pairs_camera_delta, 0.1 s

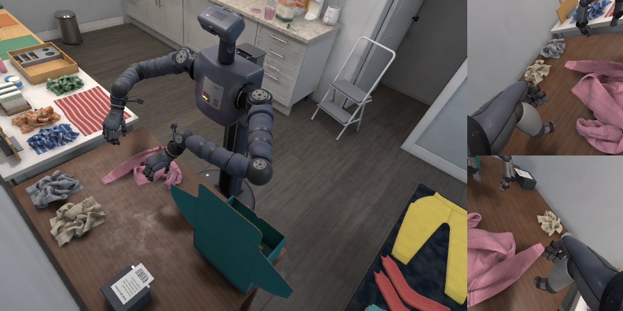R -518 -79 1275, -6 71 70, -24 67 -70, 45, tips 15 17 124, 21 77 125, 4 77 126, -13 77 122, -28 79 110. L -313 71 1158, -13 66 74, 94 -16 31, 44, tips 14 -17 124, 21 -76 126, 4 -76 125, -13 -77 122, -28 -78 109. Base. Camera 1057, 11 -70 -71

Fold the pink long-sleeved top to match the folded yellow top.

R: position x=-6 y=+21 z=-3 rotation rx=+0.5 ry=-4.2 rz=-4.9 grip=+12 thumb thumb_x=+0 thumb_y=-6 thumb_z=+0 index index_x=+0 index_y=+6 index_z=+0 middle middle_x=+0 middle_y=+6 middle_z=+0 ring ring_x=+0 ring_y=+6 ring_z=+0 little little_x=+1 little_y=+6 little_z=+0 | L: position x=+4 y=+1 z=+15 rotation rx=+0.0 ry=+3.0 rz=+2.7 thumb thumb_x=+0 thumb_y=+0 thumb_z=+0 index index_x=+0 index_y=+0 index_z=+0 middle middle_x=+0 middle_y=+0 middle_z=+1 ring ring_x=+0 ring_y=+0 ring_z=+0 little little_x=+1 little_y=+0 little_z=+0
